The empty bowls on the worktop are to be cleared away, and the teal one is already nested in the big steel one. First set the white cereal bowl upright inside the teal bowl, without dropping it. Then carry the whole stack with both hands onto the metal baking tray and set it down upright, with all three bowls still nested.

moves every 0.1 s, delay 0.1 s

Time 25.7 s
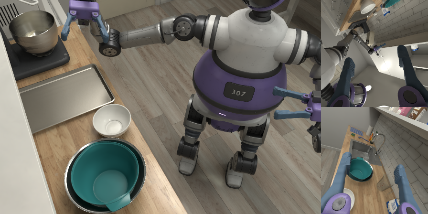C552 R447628416517517403405477480100e447695493 L585663386404512524474480406100e659730394

hold
R500504501501502498500
R501510502502504495494
R501517504503507491500
R502522506505509488496
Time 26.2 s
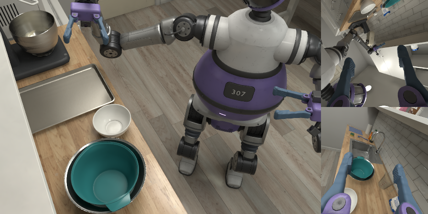C552 R447632417512518402402485485094e448699493 L584663386404512524474480406100e659730394

R502525506506510487500
R502526506506510487496
R502526506506511486500
R502526506506511486496
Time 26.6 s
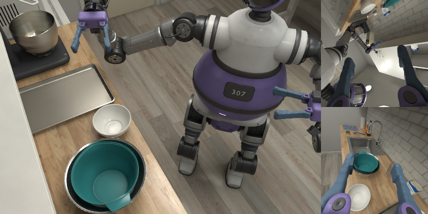C552 R448644420500525403400506501086e452707493 L584663386404512524474480406100e659730394

R502526506506510487500
R502526506506510486496
R502526507506510486500
R502527507506511487496
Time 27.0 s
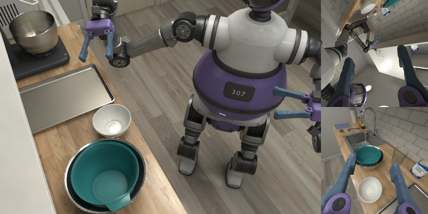C552 R449655423492535407405526518078e455714495 L584663386404512524474480406100e659730394

R503526506506511487500
R503526506506510486496e508508514
R502527507506510486500e508507519
R502526507506510487495e507506517
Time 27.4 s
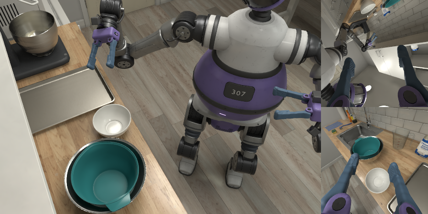C552 R450669426484546413419545538066e459718500 L585663386404512524474480406100e659730394

R503526507506510487500e507505515
R503526507506511486496e508503520
R503526507506511486500e508502521
R503526507506510487496e507502517
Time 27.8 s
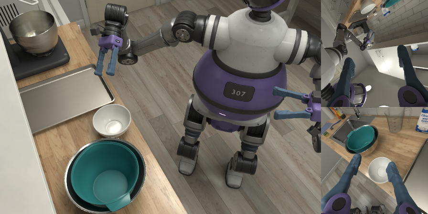C552 R451679429481556419435555553061e463720508 L585662386404512524474480406100e659730394

R502526506505510487500e508503516
R502526506505511486496e507499520
R503526507506511486500e507498519
R504526508506510486496e507499516
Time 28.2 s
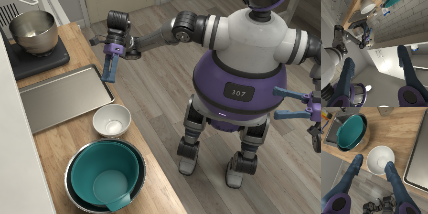C552 R452691432482566428457561567053e466721516 L584662386404512524474480406100e659730394

R504526507506510487500e508500514
R503526507506510487496e507499513
R503526507506510486500e507499513
R504526507506511486497e508502510
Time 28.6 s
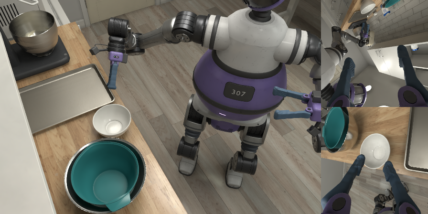C552 R454702435486576436482561577045e470721522 L585663386404512524474480406100e659730394

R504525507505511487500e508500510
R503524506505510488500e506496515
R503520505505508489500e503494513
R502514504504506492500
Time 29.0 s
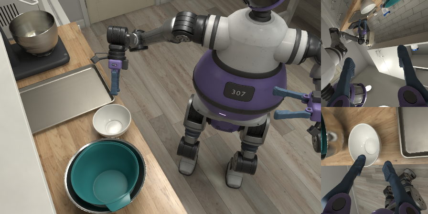C552 R455713438492583444505556583042e473720528 L584662386404512524474480406100e659730394

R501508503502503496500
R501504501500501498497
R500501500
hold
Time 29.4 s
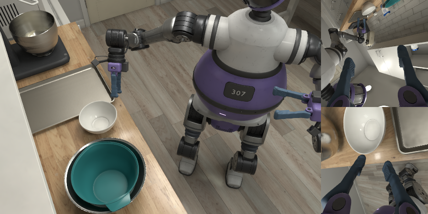C552 R456715439494584446510555583039e474720528 L584663386404512524474480406100e659730394

hold
hold
R491502502500504500500
R482506503500508500500
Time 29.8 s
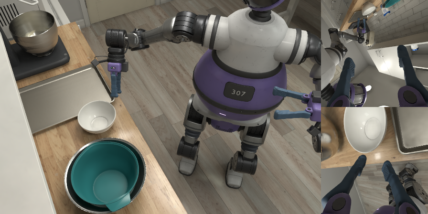C552 R454715439493584446512555583039e474720528 L585663386404512524474480406100e659730394

R476511503500511500500
R474516501501512501500
R481520495501508501500
R491521489
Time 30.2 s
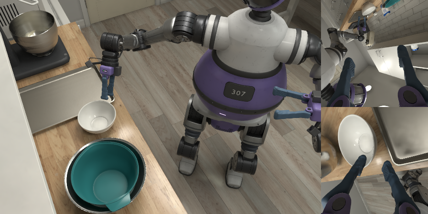C552 R444722439485584448524554581039e476721529 L584663386404512524474480406100e659730394

R496519488
R497516490499500500500
R498509494
hold
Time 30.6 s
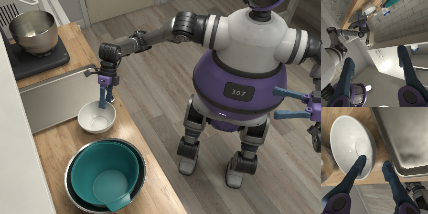C552 R443729434485584448524554580039e476723528 L584663386404512524474480406100e659730394

hold
R500500500500500500461
hold
hold
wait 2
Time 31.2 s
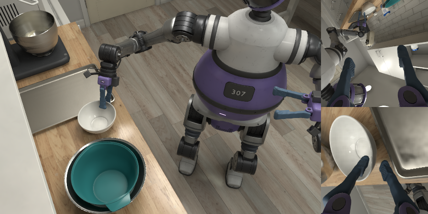C552 R443729434485584448524554580009e476723528 L584663386404512524474480406100e659730394

hold
hold
hold
hold
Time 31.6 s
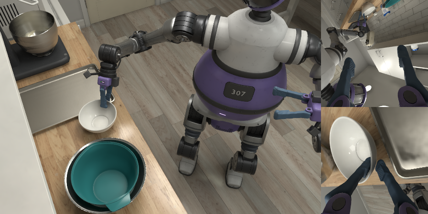C552 R443729434485584448524554581007e476723528 L584663386404512524474480406100e659730394

R501498500
R501497500
hold
hold
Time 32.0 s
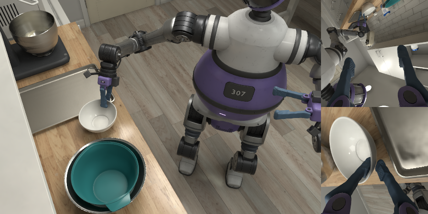C552 R443729434485584448524554581007e476722528 L584663386404512524474480406100e659730394

hold
R500486500
R500472498
R503462488501498500500
R505457477502496500500e459466478
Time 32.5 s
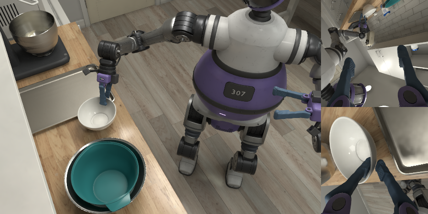C552 R443721433485584449524554581007e468718524 L584662386404512524474480406100e659730394

R506457468502495500500e456455475
R507459465502494500500
R508459464502493500500
R508460464502494500500
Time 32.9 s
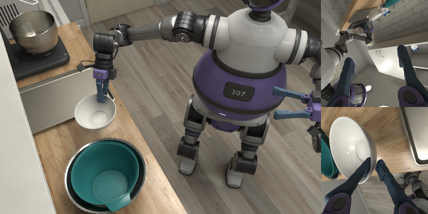C552 R446703419490587452517549586007e450693512 L584663386404512524474480406100e659730394

R507462463501494500500
R507464461501494500500
R508471457502494499500e503409473
R509479452502493499500e510425461
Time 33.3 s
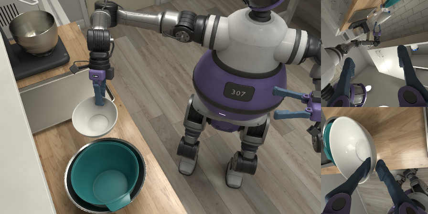C552 R449687402494590456509544589007e446652502 L584662386404512524474480406100e659730394

R510489448502493500500e512445453
R510496448501494500500
R510501450501494500500
R509503453501494500500
